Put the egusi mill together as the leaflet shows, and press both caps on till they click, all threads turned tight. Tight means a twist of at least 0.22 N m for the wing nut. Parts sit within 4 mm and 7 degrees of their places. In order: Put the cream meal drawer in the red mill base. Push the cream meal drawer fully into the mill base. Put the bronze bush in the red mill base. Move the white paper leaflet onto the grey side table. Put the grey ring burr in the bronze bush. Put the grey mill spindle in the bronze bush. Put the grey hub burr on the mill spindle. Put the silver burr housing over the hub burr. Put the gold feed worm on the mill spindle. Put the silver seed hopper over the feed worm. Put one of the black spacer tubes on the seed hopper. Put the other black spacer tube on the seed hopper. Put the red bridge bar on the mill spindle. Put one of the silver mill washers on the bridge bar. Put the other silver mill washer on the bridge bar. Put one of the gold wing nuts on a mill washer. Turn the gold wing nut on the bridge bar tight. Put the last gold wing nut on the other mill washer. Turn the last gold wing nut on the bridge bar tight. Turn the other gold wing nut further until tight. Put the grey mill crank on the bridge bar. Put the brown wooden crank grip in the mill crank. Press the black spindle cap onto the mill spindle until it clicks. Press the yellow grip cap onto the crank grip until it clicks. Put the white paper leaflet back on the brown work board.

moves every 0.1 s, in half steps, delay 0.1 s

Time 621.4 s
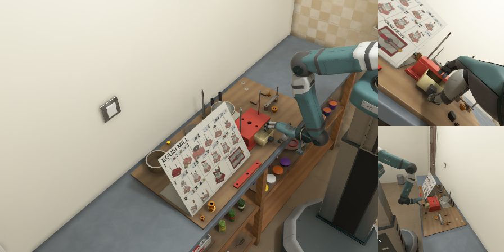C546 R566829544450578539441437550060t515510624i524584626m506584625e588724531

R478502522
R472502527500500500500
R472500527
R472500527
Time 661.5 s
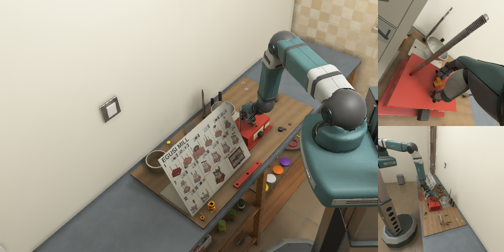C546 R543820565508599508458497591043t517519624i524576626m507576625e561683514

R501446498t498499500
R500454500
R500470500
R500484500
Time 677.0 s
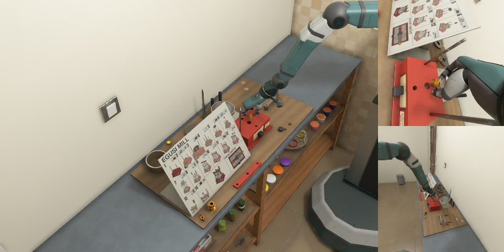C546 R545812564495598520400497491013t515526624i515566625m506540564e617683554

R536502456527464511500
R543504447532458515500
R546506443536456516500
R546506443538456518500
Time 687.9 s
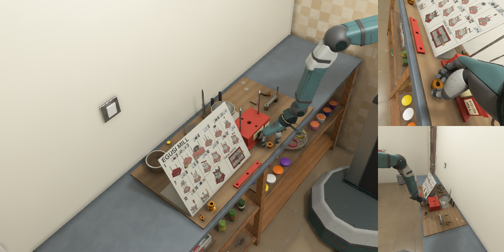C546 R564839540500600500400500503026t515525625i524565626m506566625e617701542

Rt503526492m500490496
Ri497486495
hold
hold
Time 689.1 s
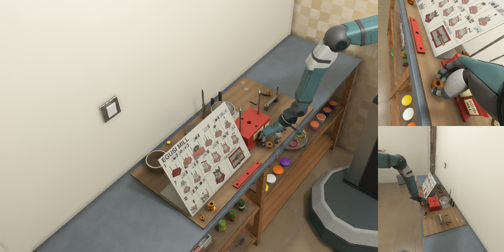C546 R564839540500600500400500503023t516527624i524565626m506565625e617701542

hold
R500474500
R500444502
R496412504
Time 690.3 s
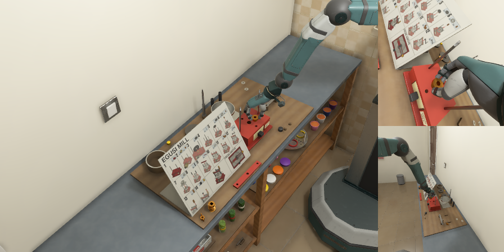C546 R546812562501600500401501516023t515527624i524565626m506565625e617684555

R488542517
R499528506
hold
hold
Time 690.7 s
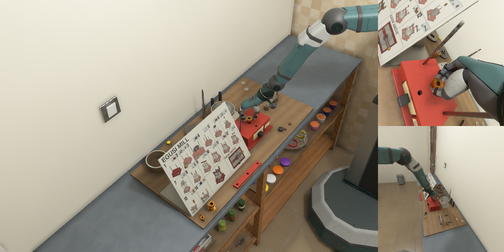C546 R543819566501600500402501518023t515527624i524565626m506565625e618692556

hold
hold
hold
hold
R504500498499504508500
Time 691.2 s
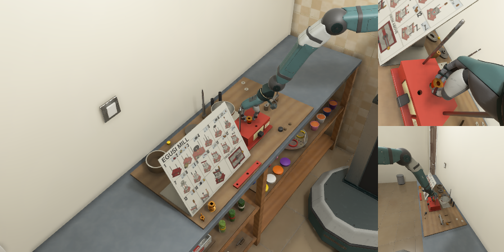C546 R543819566501600500402500518023t515527624i524565626m506565625e618692556

R508500497494512523500
R510502499495514531500
R508506499499508530500
R506508499502502524500
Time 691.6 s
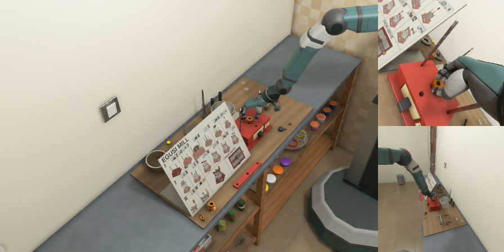C546 R544820566482598498405483525023t515527624i524565626m506565625e618693556

R502508498
R502506500
R502502500
R504498500
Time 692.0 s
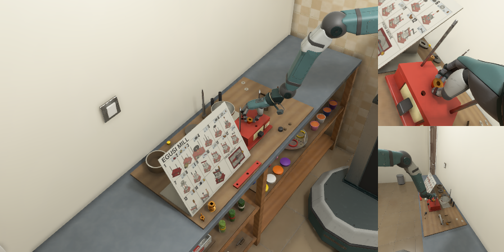C546 R544821566477597499406478525023t515527624i524565626m506565625e618695556

R504498498
R502498498500500496500
R498500500497500486500
R496500500496500478500
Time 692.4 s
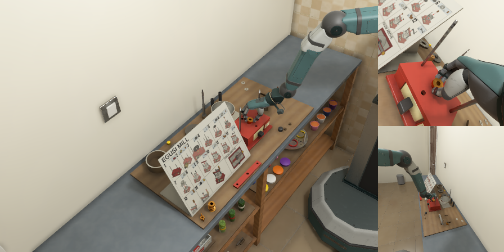C546 R544821566481598498405482525023t515527624i524565626m506565625e618694556

R494500501496498476500
R494500501498498480500
R496500500498498484500
R498502500499500490500
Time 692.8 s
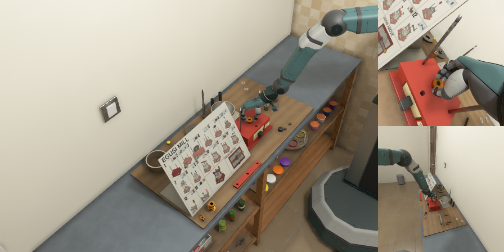C546 R543821566495600496403496525023t515527624i524565626m506565625e618693556

R498504500
R500506500500500498500
R500506500
R500504500
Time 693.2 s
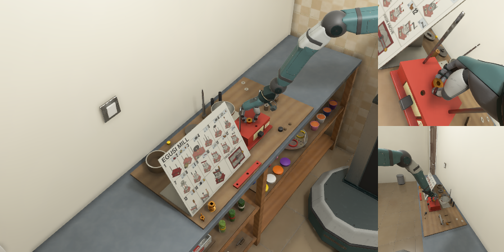C546 R543822566498600496403499525023t515527624i524565626m506565625e618695556

hold
hold
Rt503517495i498489497m500492497
Rt501506499i499496499m500497499
Rt500499500i500501500m500501500
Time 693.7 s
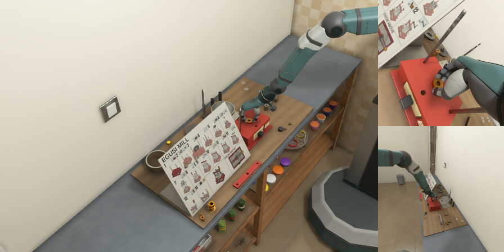C546 R543823566497600496403499525024t515527624i524565626m506565625e618695556

Rt500497500i500503500m500503500
Rt500496500i500505500m500505500
Rt500490500i500512499m500511500
Rt500492500i499509499m500508500
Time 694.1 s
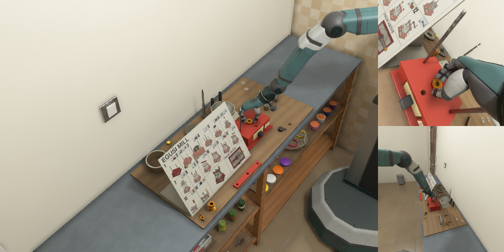C546 R543823566497600496403499525032t515523624i524570626m506570625e618695556

Rt500495500i499505500
Rt501499500
Ri500499500
hold
Rt500501500
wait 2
R500474500m500499500
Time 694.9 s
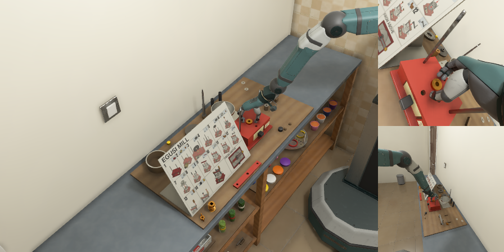C546 R543822566497600496403499525044t515517624i524576625m506576625e618695556

R500444500
R500412500
R502392500
R502376504
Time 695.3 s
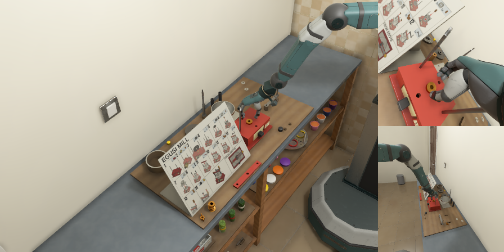C546 R543809566497600496403498525043t515517624i524576625m506576625e618678556

R505374512500502496500
R515380533499506492500
R526394558499510486500
R537422587496514480500
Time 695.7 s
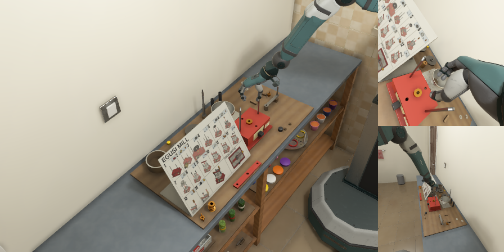C546 R546784571500600496404501527043t515517624i524576625m506575625e624656559

R547450608496518476500
R552468619493520475500
R553476623493520475500
R553480625492520477500
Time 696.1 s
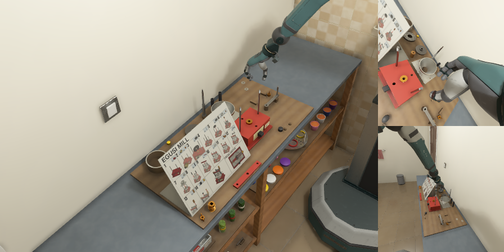C546 R556773592515598491410518539043t515517624i524576625m506575625e630650570

R555484623492520477500
R550484614492518479500
R545486602492514481500
R534488577493512487500
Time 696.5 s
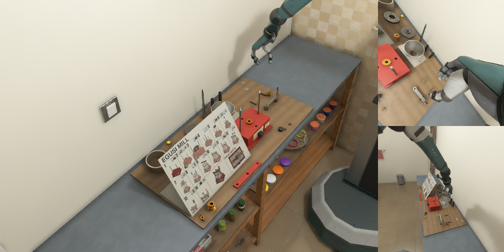C546 R567769616529594482420534549043t515517624i524576625m506575625e634653582

R526492554495508490500
R513496527
R505500510
R500500502500500500500
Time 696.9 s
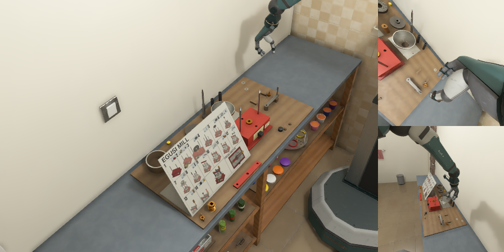C546 R571768626533591477425541552043t515517624i524576625m506575625e636655586

hold
hold
B503500500
B510500500
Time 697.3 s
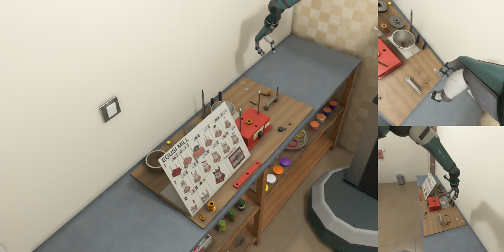C546 R571768626533591477425541552043t515517624i524576625m506575625e636655585

B517500500
R497500494 B524500500
B531500500
B538500500
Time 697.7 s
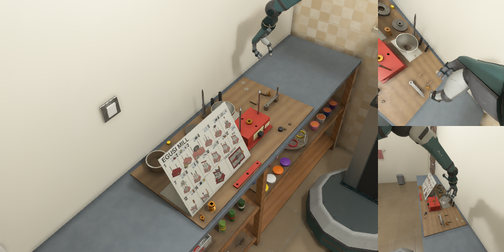C546 R565768618533591477425541552043t515517624i524576625m506575625e629655578

B543500500
B549500500
B554500499
B559500499
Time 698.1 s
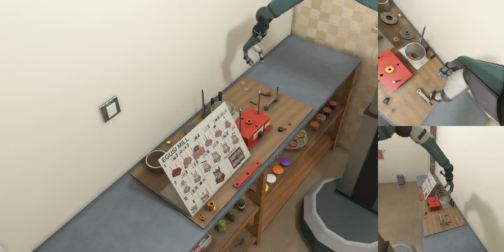C546 R551768604533591477425541552043t515517624i524576625m506575625e615655564

B563500500
B567500500
B570500500
B572500500
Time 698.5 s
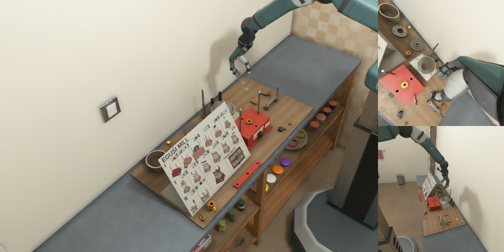C546 R532768583533591477425541552043t515517624i524576625m506575625e596655543

B574500500
B574500500
B575500500
B575500500
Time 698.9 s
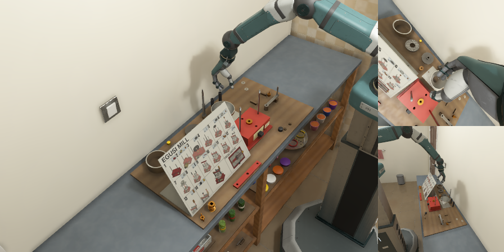C546 R510768560533591477425541552043t515517624i524576625m506575625e575655520

B573500499
B571500499
B568500500
B566500500
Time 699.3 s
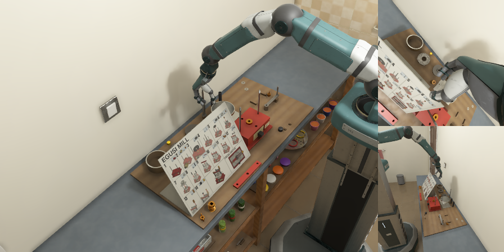C546 R489768539533591477425541552043t515517624i524576625m506575625e554655498

B562500500
B557500500
B552500500
B547500500
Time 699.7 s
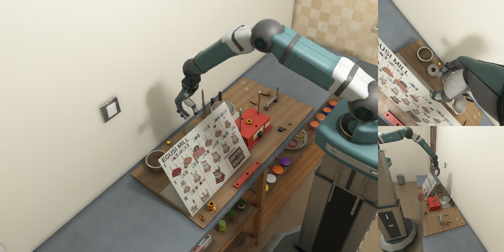C546 R472768520533591477425541552043t515517624i524576625m506575625e537655480

B542500500
B535500500
B528500500
B522500500
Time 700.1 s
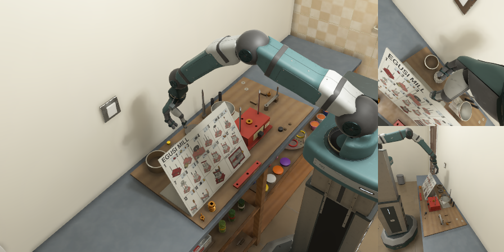C546 R462768509534591477425541552043t515517624i524576625m506575625e526655469

B515500500
B507500500
hold
hold
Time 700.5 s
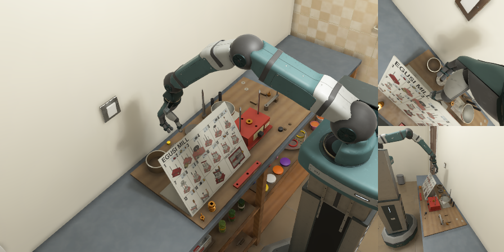C546 R459768506533591477425541552043t515517624i524576625m506575625e523655466

E497500
E480500
E451501
E415502
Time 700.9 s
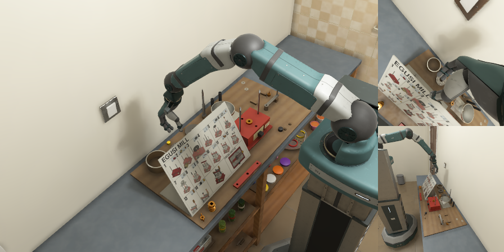C546 R459768506533591477425541552043t515517624i524576625m506575625e524655466

E386502
E368503
E365503
E379503
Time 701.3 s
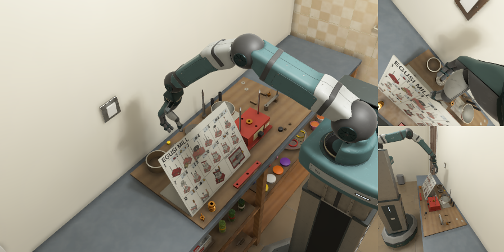C546 R459768506533591477425541552043t515517624i524576625m506575625e524655466

E407502
E444501
hold
hold
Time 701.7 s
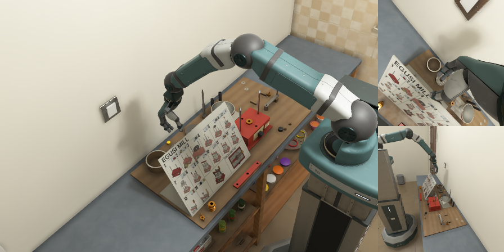C546 R459768507533591477425541552043t515517624i524576625m506575625e524655466

hold
hold
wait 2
R520504513500504500500
R541506525500508500500
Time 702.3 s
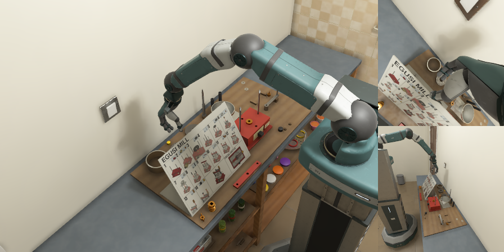C546 R459768507533591477425541552043t515517624i524576625m506575625e524655467

R557508538500512500500
R563510542500514500500
R555510537500512500500
R541508525500508500500
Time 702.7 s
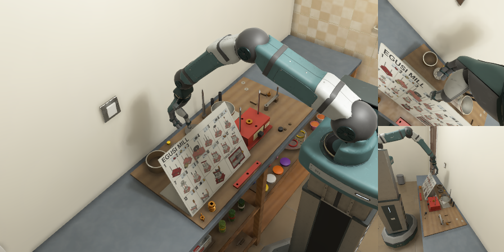C546 R471770514531591474430541559043t515517624i524576625m506575625e529652472

R522504514500504500500
R508500505
hold
hold
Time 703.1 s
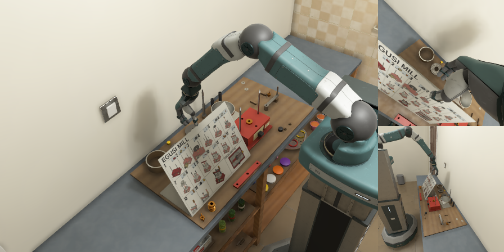C546 R475771517530591473432540561043t515517624i524576625m506575625e530652473

hold
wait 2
R504516493
R509530489
R511540486
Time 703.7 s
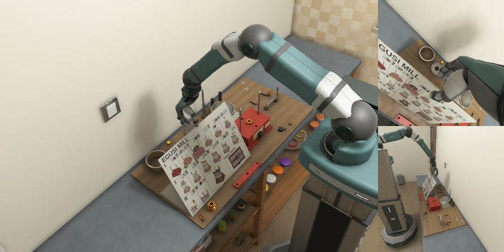C546 R476774516530591473432540561043t515517624i524576625m506575625e530653473

R511540486
R510536487
R509530489
R507518493
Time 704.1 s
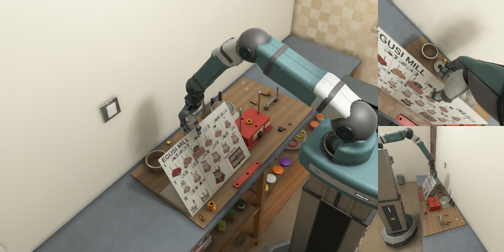C546 R478781513530591473432541561043t515517624i524576625m506575625e529656474

hold
hold
hold
Rt500505500i500495500m500495500
hold
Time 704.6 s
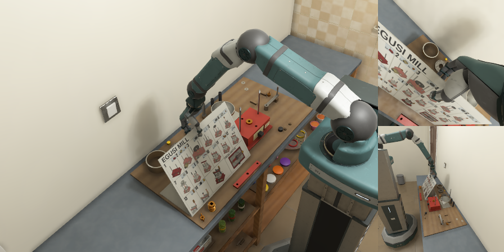C546 R478782513530591473432541561042t515518624i524575625m506575625e529656474

Ri500495500m500495500
Rt500504500i500495500m500495500
Rt500504500i500495500m500495500
Rt500504500i500495500m500495500
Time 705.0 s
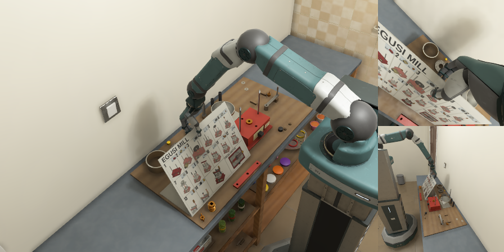C546 R478782513530591473432541561029t515524624i524568625m506568625e529656474

Rt500504500i500495500m500495500
Rt500504500i500495500m500495500
Rt500504500i500495500m500495500
Rt500505500i500495500m500495500
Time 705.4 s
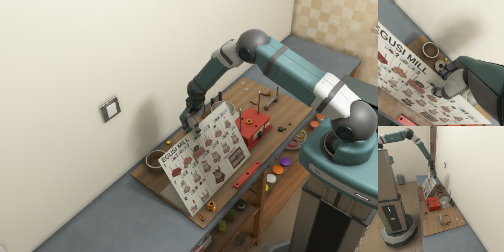C546 R478782513530591473432541561019t516528624i524562625m506562625e529656474

Rt500505500i500495500m500495500
Rt500505500i500495500m500495500
Rt499505500i500495500m500495500
Rt499505500i500495500m500495500
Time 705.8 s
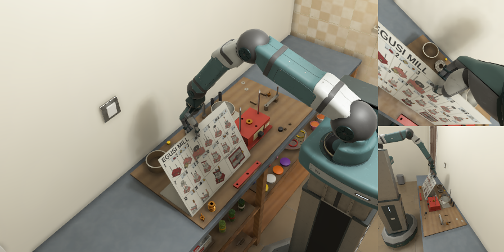C546 R478782513530591473432541561007t515534624i524556626m506556625e529656474

Rt500505500i500494500m500495500
Rt500505500m500501500
Rt500505500m500502500
Rt500504499i499497499m500497499
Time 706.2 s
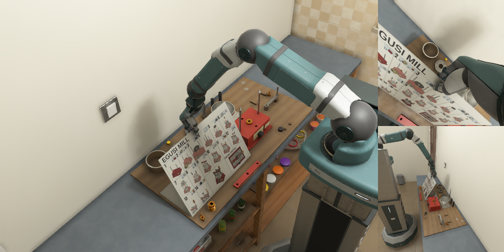C546 R478782513530591473432540561001t515538625i524553626m506555626e529656474

Rt501509496i498493497m500493497
Rt502514494i497490496m499491496
Rt502515494
Rt503515494
hold
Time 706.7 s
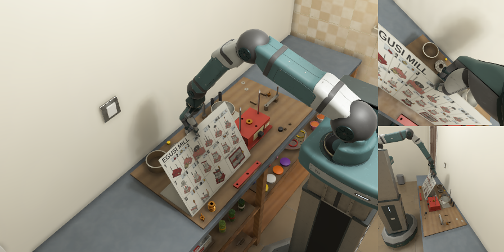C546 R478782513530591473432541561000t515539624i524552626m506552625e529656474

Rm500493497
hold
Rt502514495
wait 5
R514490490506498506500
R526482476510498511500
R536476468513498513500
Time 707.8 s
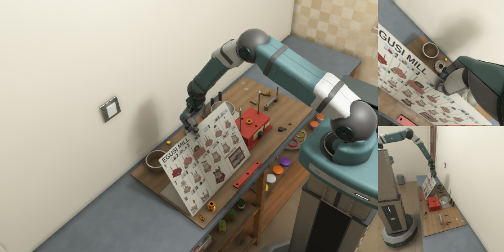C546 R480781512528593476430537561000t515539624i524552626m506552625e530651472

R537478467512500515500
R535480467512500515500
R535480467512500515500
R533478469511500512500
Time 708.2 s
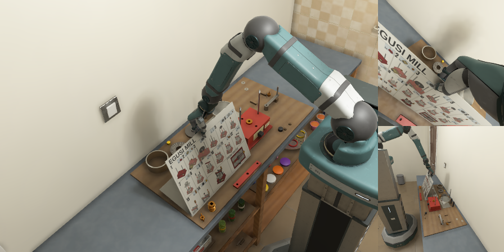C546 R487777505518597485426523564000t515539624i524552626m506552625e534641469

R532474471510500511500
R523468479507500507500
R512466489504500505500
R503478495
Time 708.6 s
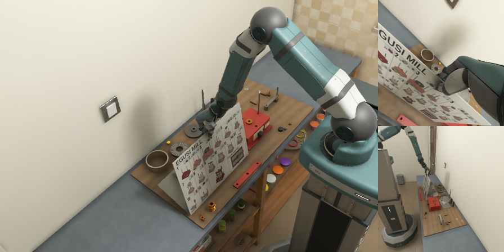C546 R492771500510599492425513565000t515539624i524552626m506552625e538634465

hold
hold
hold
B503500500
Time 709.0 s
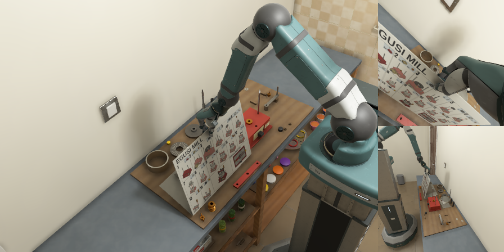C546 R493770500510599492425513565000t515539624i524552626m506552625e538633465

B509500500
R500498500 B517500500
B526500500
B535500500
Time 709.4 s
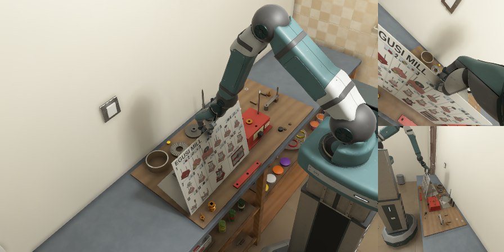C546 R490770497510599492425513565000t515539624i524552626m506552625e534633460

B544500500
B551500500
B557500500
B562500500
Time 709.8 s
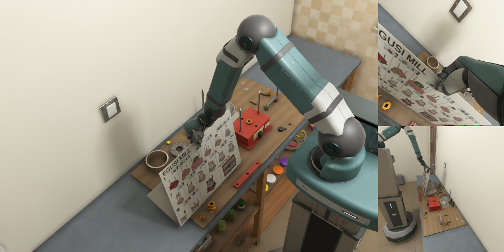C546 R476770483510599492425513565000t515539624i524552626m506552625e520633445

B566500500
B570500500
B571500500
B572500500
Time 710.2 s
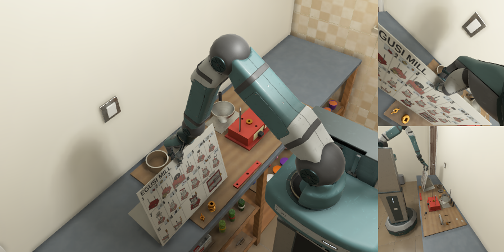C546 R454770459510599492425513565000t515539624i524552626m506552625e500633424

B571500500
R500498500 B569500500
B565500500
B561500500
